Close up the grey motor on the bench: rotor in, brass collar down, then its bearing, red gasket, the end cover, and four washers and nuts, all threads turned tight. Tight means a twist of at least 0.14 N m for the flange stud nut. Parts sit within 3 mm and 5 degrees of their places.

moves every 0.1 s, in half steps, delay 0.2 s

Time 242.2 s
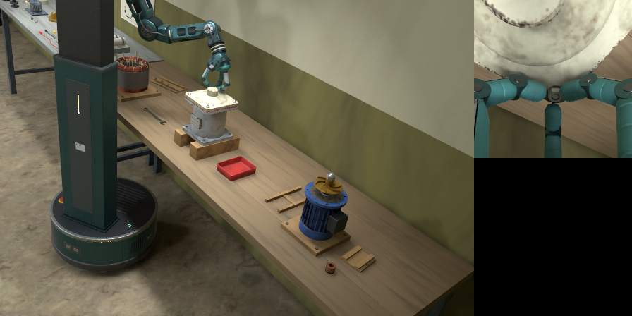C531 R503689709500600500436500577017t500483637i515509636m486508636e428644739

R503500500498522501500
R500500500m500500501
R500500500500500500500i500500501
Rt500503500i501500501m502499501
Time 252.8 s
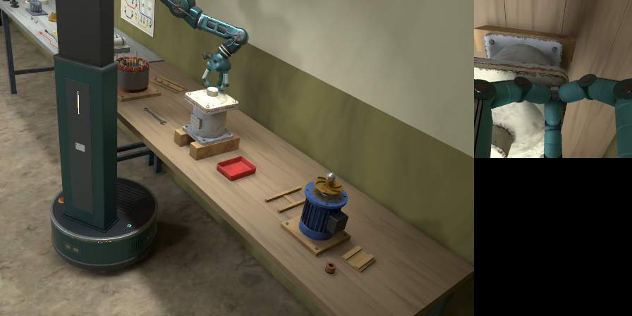C531 R502690708500600498597501525008t500488636i514508636m493504636e459612730

R504500515502452499500t500499500
R503500513502414499500t500498500i502501500m498501500
R501502512501396502500t500499499i503502500
R499502508501392502500t500499499m498501499
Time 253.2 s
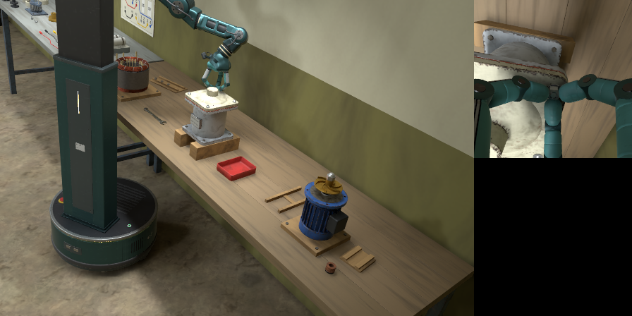C531 R503689708500600499592501539010t500485637i514508636m492505636e457616732

R499502506501392502500i501500500m498501499
R500502503500392500500t500500499i498499500
R500500500500394500500
R500500500500394500500
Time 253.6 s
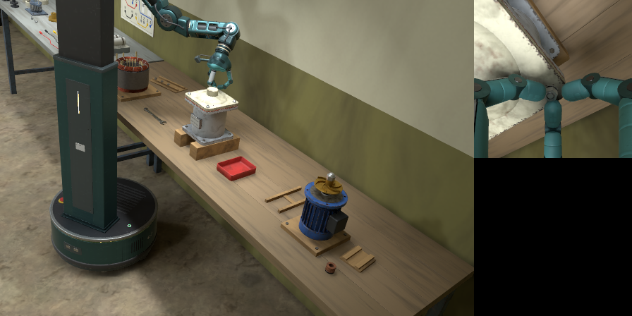C531 R503690710499600500538500592016t500482637i517510636m490506635e445631738

R498500501500396500500t500501499
R497500500500404500500m496502501
R499500498499438498500t500501500
Rt500500501
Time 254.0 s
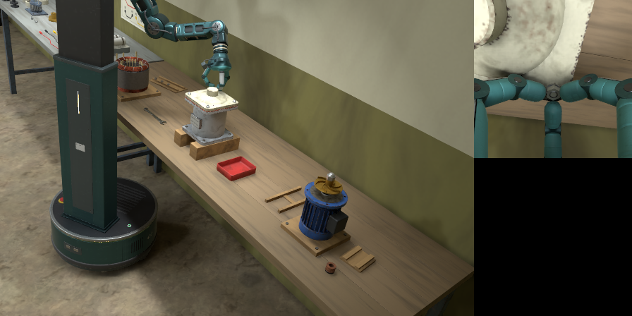C531 R503690710499600500461500592015t500483636i515508636m489506635e432641740

hold
hold
Ri500500501
R500500500500508500500
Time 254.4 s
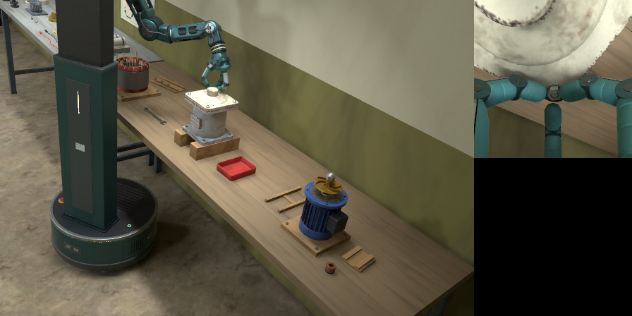C531 R503689710500600499437501578018t500483637i515509636m485508636e428643739

R500500500501546502500
R500502500500578500500i499499500
R503500500499560498500
R502500499500524500500
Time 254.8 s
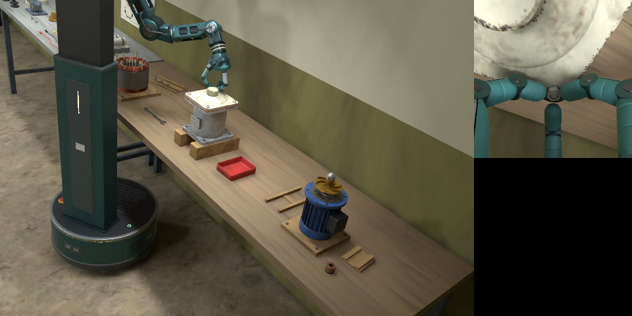C531 R502690710500600500449500586018t500483637i515509637m485508636e430642740

R500498500
hold
Rt500503500m502499500
R500500500500502500500t500505500m504498500
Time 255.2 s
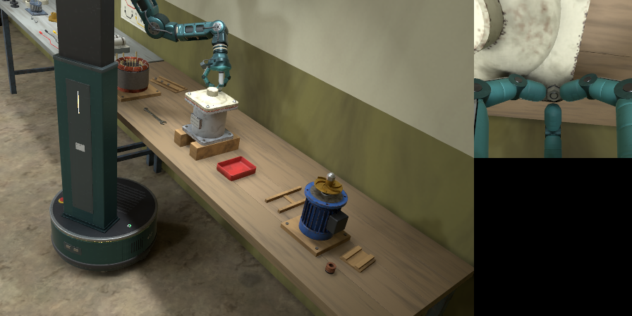C531 R503690709500600500475500597018t500483637i515509637m485508636e434640740

R500502500500510500500t500505500
R501502502500544500500t500500499m504498500
R500500503500578500500m504498500
R500500503500596500500t500499499m504498500
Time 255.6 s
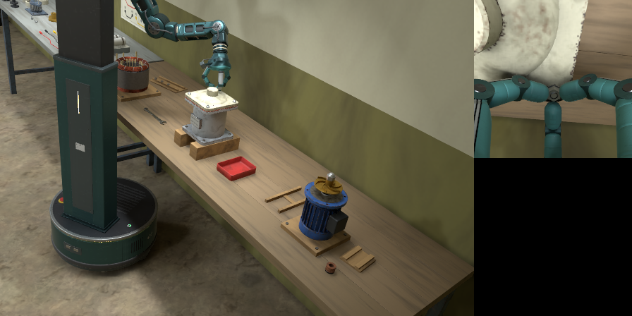C531 R503690709500600500478500597013t500486637i515508637m488507636e434640740

R498502501500600500500m504497500
R498500501500600500500m504497500
R498500501500598500500t500503498i497498498m502499498
R498500501500598500500t500508495i491495493m508495492
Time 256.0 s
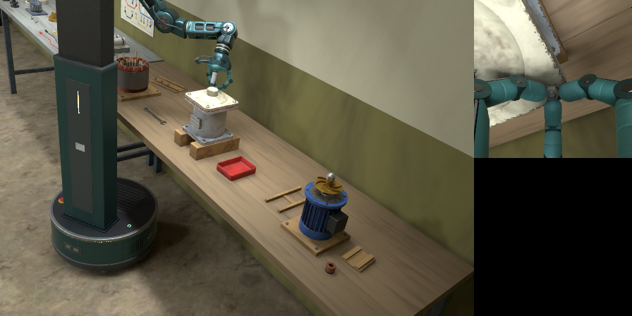C531 R503690709500600500542500591012t500484637i514508637m492505637e445631738

R500500503501592502500t500513492i486492489m514492487
R499500506501558502500t500513491i486492489m516491485
R499498506
hold
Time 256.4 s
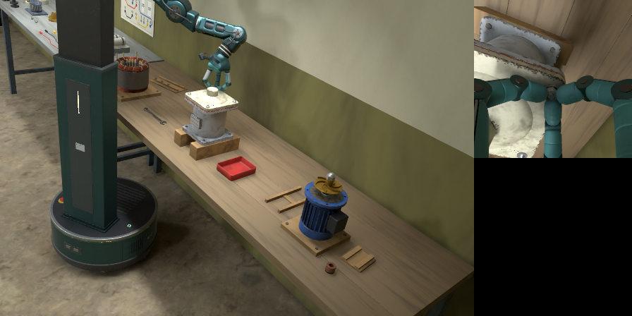C531 R503690709500600499591501540008t500484636i511507634m493504636e457616732

hold
Rt500506496i493496495m508495493
R500498507500496500500t500500499i499500500m501500500
Rt500499500i501500500m499500500
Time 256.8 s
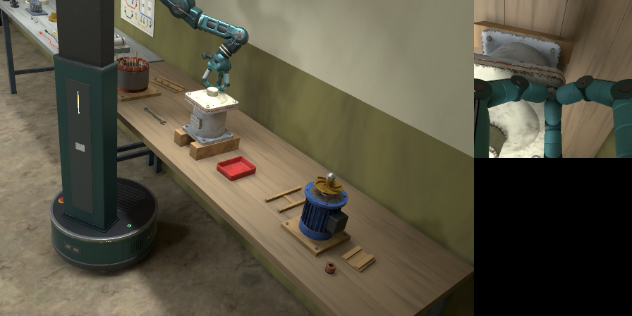C531 R503690709499600499595501532008t500485636i511507634m493504636e459613731

Rt500499500i502501500m499501500
Rt500498500i503502500m499501499
R501502504i502501500
Rt500498499i501500500
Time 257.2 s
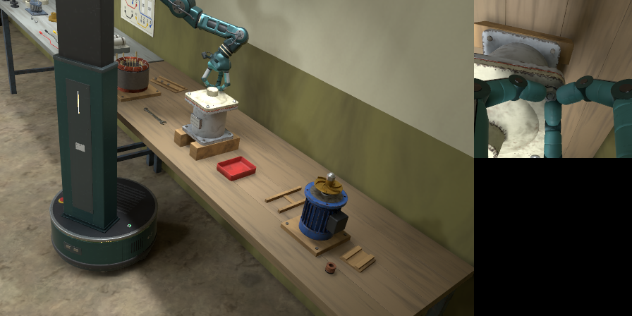C531 R503689709499600499594502533011t500483636i512507635m491505638e459613731

Ri499500500
R501500502502492499500m501500499
R501500502502456499500
R498500501500420500500t500501500m501500499
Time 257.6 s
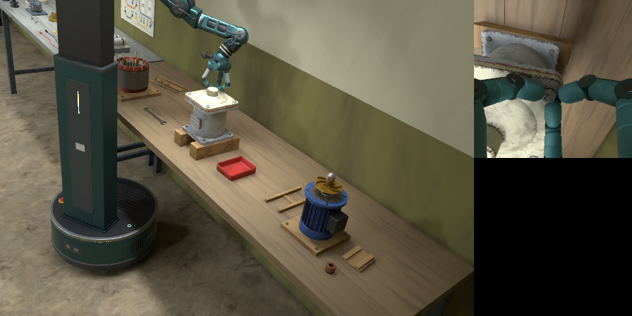C531 R503690710499600499594501533015t500481636i513508635m490506637e459613731

R498500501499402498500
R498500501499398498500
R498500501500398500500
R500500500498400501500
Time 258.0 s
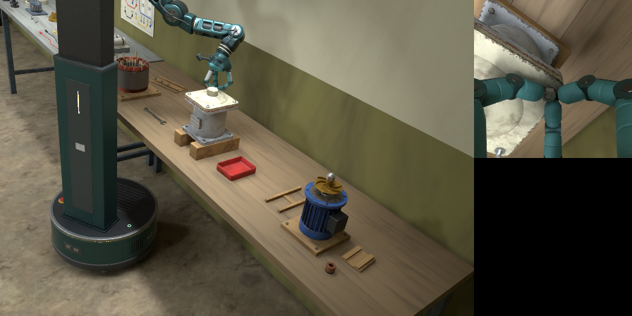C531 R503690710500600500567500574014t500480636i513507635m490506636e450625736

R500500500498400501500
R500500500500398500500m498501500
R499500498500398500500t500502500i501500500m497501500
R499500498500406500500
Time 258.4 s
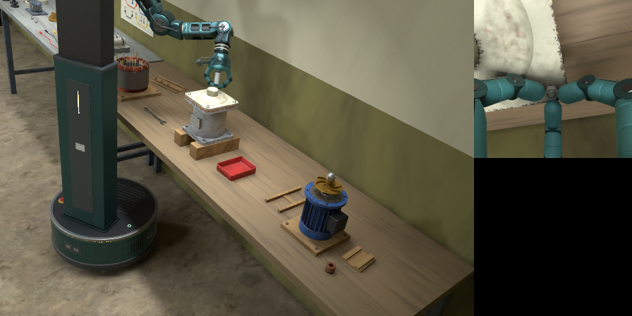C531 R503690710500600499497501600014t500481636i513507635m490506636e438637740

R500500497500442500500i499500500
R500500497500480500500
hold
R500502500500500500500
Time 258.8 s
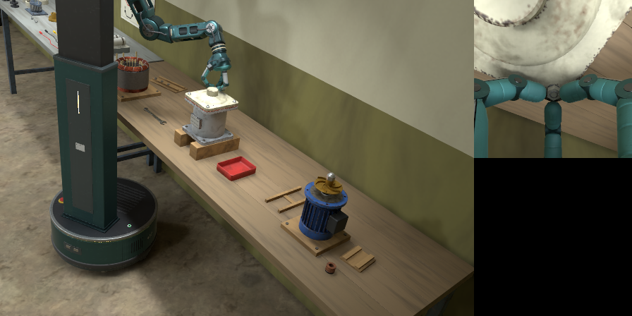C531 R503689710500600499439500579015t500483636i515508635m488507636e429643739

Ri498499499
R500500500500504500500
R502500499500520500500i498499499
R503502500500534500500i498499499
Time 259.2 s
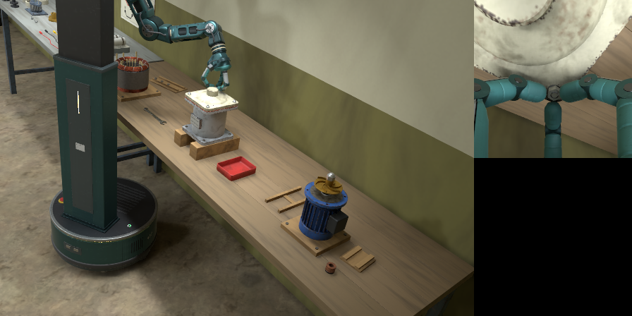C531 R503689710500600499437501578016t500483636i515508636m488507636e428643739

R503500500500526500500
R501500502i498499499
R501500502500502500500
Ri497498499
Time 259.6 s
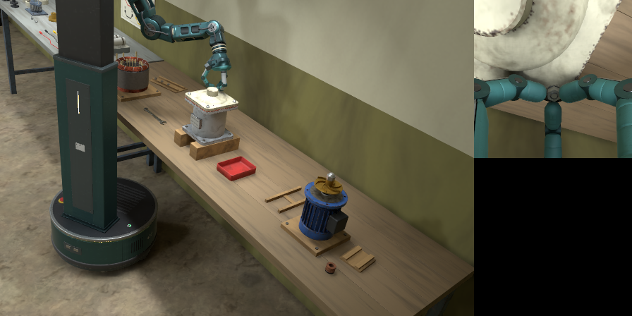C531 R503690710500600499452501588015t500483636i514508635m488507636e431642740

Rt500502501i500500501m502499501
R502500499500502500500t500505501i501501501m504498501
R502500499500510500500
R500502500500540500500t500505500m505497500
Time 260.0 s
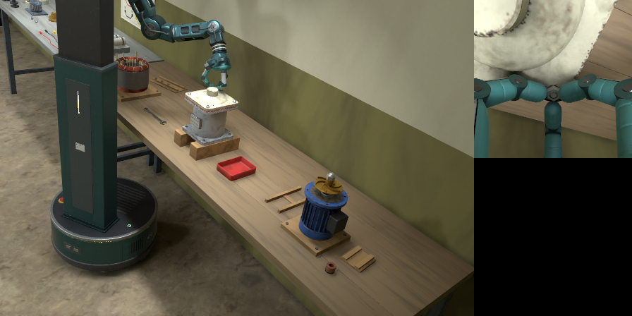C531 R503689710500600499453501588014t500484636i514508636m488507636e431642740

R500502503500572500500t500499499m505497499
R500502503500586500500t500499499m505497499
R497502502500584500500t500506496i494496496m505497495
R496500501498554501500t500512493i488493491m509495490
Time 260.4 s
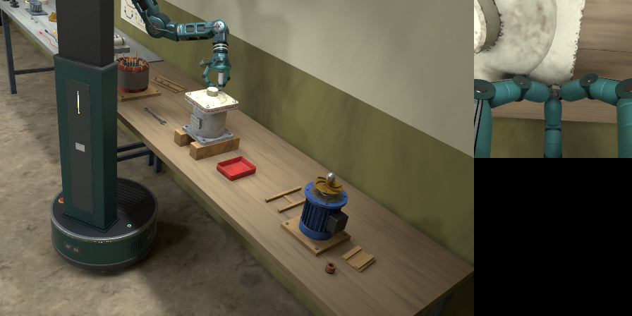C531 R503689710500600499488501599010t500486637i515509636m493504637e435639740

Rt500516490i484491488m513492486
R495500504501502502500m513492488
Rt500514490m513492488
Rt500511492i488493491m510494491
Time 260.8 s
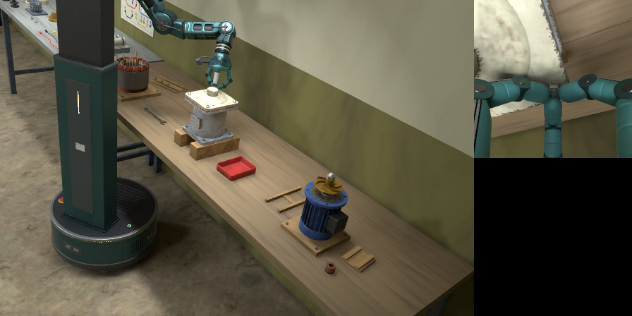C531 R503689709500600498520501598008t500486637i514508636m495503635e442634739

R495502504501496502500t500504497i496497497m503498497
R492502503501494502500t500499500i501500500m499500500
Rt500498500i501501500m499501500
Rt500498500i502501500m498501500
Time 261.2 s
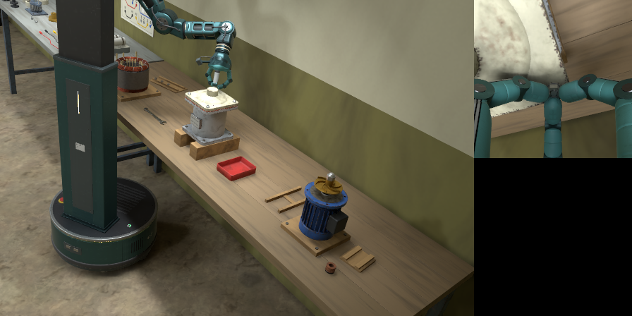C531 R503689709500600499519501598008t500486637i514508636m495503636e442634739

Rt500498500i503502500m498501500
Rt500497500m497501500
R498500501500506500500i501500500
R501500502500542497500i498499500
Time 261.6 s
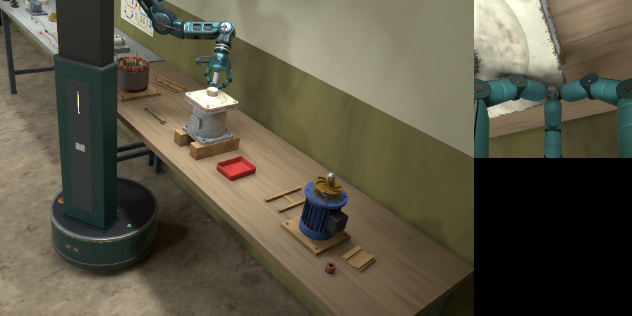C531 R503689710499600499518501598013t500483637i515509636m492505636e441635739

R503500500500574497500t500500499
R500500497500556500500t500501500
R499498498498522501500
Rt500501500
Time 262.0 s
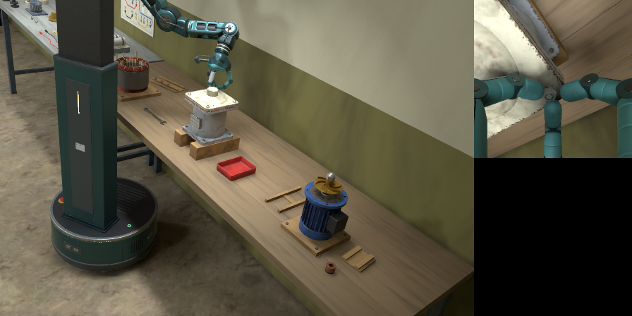C531 R503690710500600499550500586015t500481637i515509636m490506636e446631738

hold
hold
hold
R503500500
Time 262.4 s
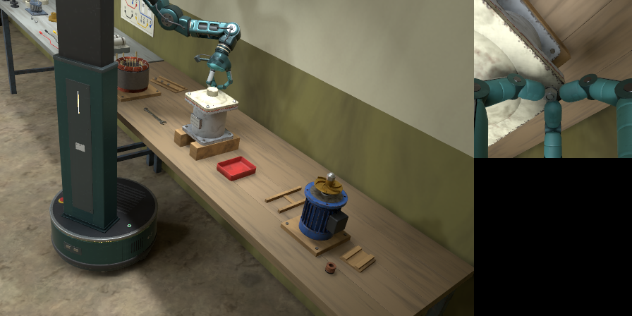C531 R502690710500600499554501584015t500482637i515508636m490506636e447629738

Rm501499499
hold
hold
R500500500500502500500t500501499i497498501m503498501
R500500500500510500500
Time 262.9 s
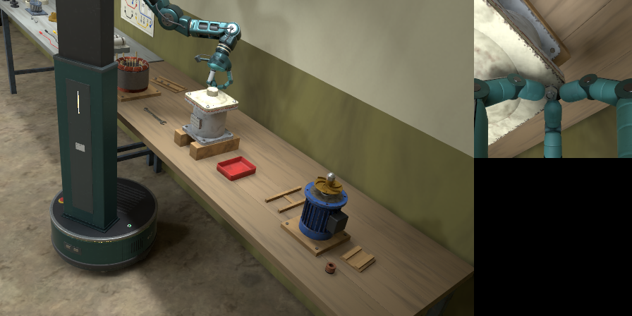C531 R503689710500600499554501584014t500482637i515508636m491505635e448629738

R501500502502540499500i496498500m501500501
R498502501502570499500i496497500m498501500
R500502500500584500500i496497500
R500502500501582502500i496498500
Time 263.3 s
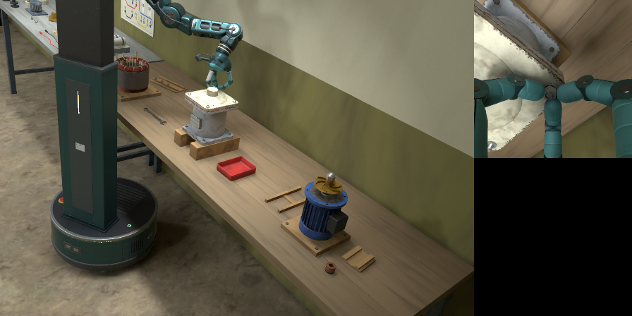C531 R503689710500600499570500571011t500481637i511507636m492505637e450626737

R498500501500552500500t500503498i498499498m503498498
Rt500508495i492496493m510494493
R500500500500502500500t500512492i488493488m516491487
Rt500510494i489494490m515491488
